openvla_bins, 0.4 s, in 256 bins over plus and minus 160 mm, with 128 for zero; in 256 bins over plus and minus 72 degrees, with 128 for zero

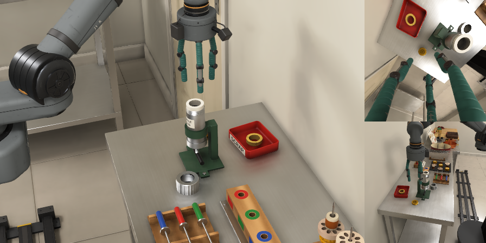R 44 -112 1634, 4 83 56, 7 56 -83, 70. Camera 1031, -5 -82 -57

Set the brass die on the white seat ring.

132 174 172 128 128 128 140
